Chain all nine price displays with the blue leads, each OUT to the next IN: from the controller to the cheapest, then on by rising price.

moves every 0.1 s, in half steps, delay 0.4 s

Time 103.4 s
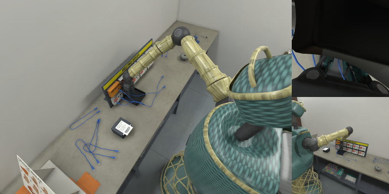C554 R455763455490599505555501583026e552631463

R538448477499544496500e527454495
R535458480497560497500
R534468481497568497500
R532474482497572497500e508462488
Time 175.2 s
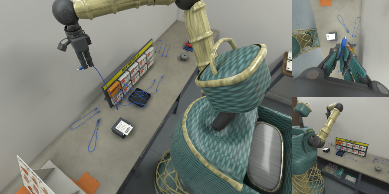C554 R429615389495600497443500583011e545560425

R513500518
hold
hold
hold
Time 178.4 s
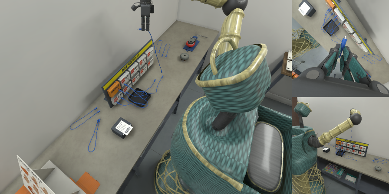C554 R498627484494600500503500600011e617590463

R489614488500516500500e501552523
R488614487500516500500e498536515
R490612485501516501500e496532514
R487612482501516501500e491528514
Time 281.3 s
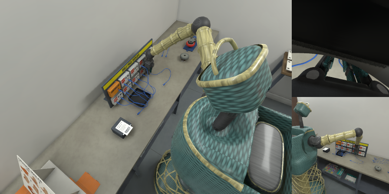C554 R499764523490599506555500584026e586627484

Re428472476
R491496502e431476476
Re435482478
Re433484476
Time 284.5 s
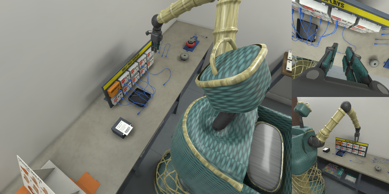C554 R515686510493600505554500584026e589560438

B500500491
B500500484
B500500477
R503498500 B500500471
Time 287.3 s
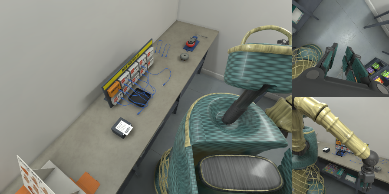C554 R734686451501600508599500489026e703560352

B500500438
B500500443
B500500448
B500500453
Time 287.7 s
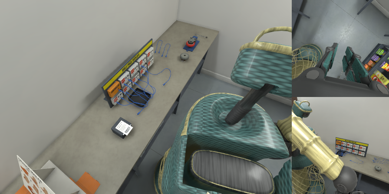C554 R763686411503600507594500467026e711560322

R497500502 B500500459
B500500466
R498498504 B500500472
B500500478
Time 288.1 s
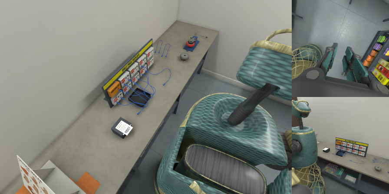C554 R779686377504600507587500451026e712560298

B500500485
R497500503 B500500492
B502500497
R499498504499498499500 B509500500
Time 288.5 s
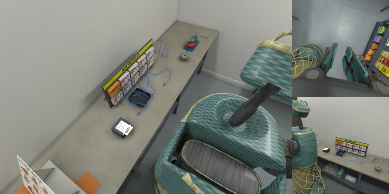C554 R786686355505600506582500442026e711560284

B520500501
R501502504500500500500 B531500501
B541500500
B550500500
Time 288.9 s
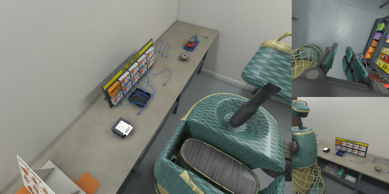C554 R787686349505600506580500440026e711560280

R500500503 B557500500
B562500501
B565500501
B565500500
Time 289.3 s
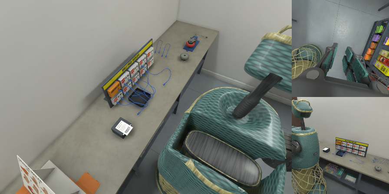C554 R794686360505600506580500440026e718560291

B564500500
B561500500
B555500500
B547500501
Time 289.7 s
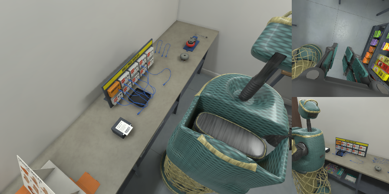C554 R809686382505600506580500440026e732560312

B538500501
B528500500
B517500500
B507500501
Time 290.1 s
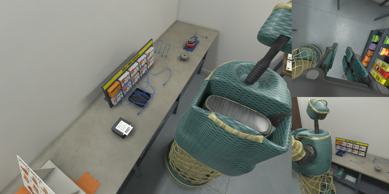C554 R824686404505600506580500440026e747560334

B501500505
B499500512
B500500520
B500500527
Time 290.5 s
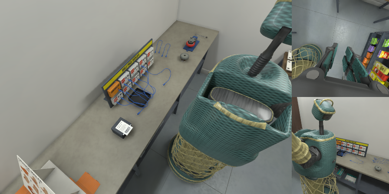C554 R831686414505600506580500440026e754560344

R500500506 B499500534
R497498503 B499500541
B500500548
B500500554
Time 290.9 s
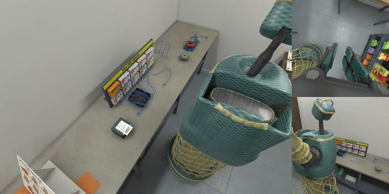C554 R829686421505600507582500443026e755560349

R499500506 B500500560
B500500565
B500500570
R496498500 B500500574
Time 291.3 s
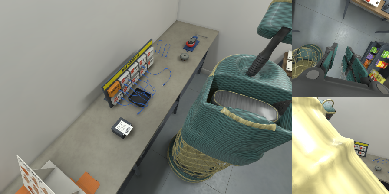C554 R821686446504600507588500453026e756560366

B500500577
R496500501 B500500580
B500500583
B500500584
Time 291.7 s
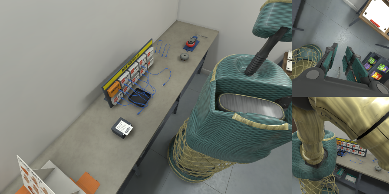C554 R802686483503600508596500471026e754560392

B500500584
B500500585
B500500584
B500500583
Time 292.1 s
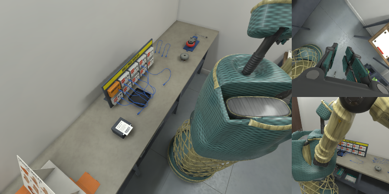C554 R768686523501600508600500495026e743560423

B500500581
B500500578
B500500574
R500498498 B500500571
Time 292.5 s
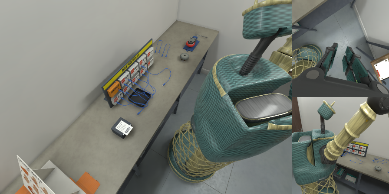C554 R724686556499600508598500520026e725560453

B500500567
B500500561
B500500555
B500500549
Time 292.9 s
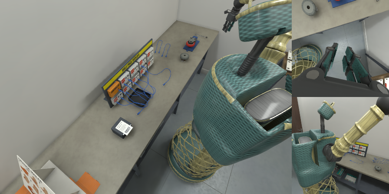C554 R677686575497600507591499542026e702560475

R502498496 B500500543
B500500536
R503498499 B500500529
B500500522
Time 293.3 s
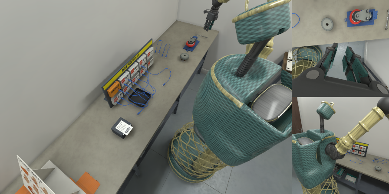C554 R637686582496600507581499558026e680560488

B500500514
R503500499 B500500506
hold
hold
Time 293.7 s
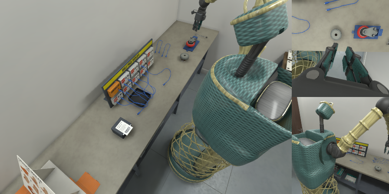C554 R613686583495600506574499567026e666559494

hold
hold
R493506500500496500508
R485518504500492500500
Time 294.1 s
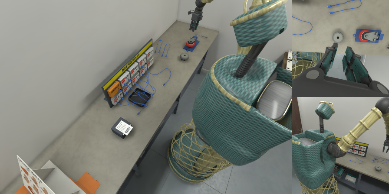C554 R608686582495600506572499569026e663560495

R475534512500482500500
R462550515500470500500
R451564517498456499500
R446572521498444499500
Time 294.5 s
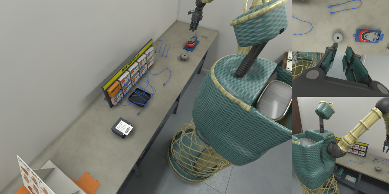C554 R607686582495600506571500570027e663560496

R443574521500438500500
R445574520500434500500
R447570519500432500500e500580566
R447566519499430502500
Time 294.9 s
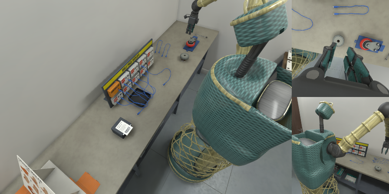C554 R600696586494600504555500584034e661567505

R450566519499428502500
R450566519500428500500
R448566517500430500500
R447566516502430501500
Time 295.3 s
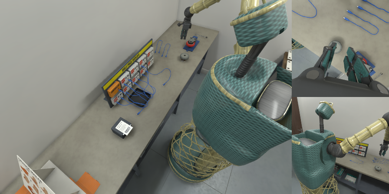C554 R588712590494600501510500600034e659583520

R447568516502430501500
R446570518500432500500
R443574518500434500500
R442574520502438501500
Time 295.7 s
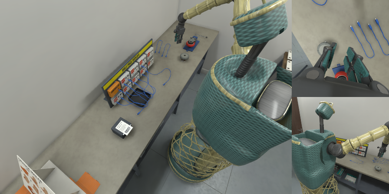C554 R578726595494600497458501591034e655600532

R446570518502448501500
R450564516502458501500
R456554513502472501500e459558513
R466542510502486501500
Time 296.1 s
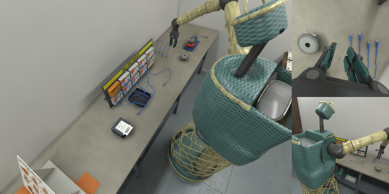C554 R566741599497600494419501559034e644616540

R478526507
R483514503
R490506500
hold
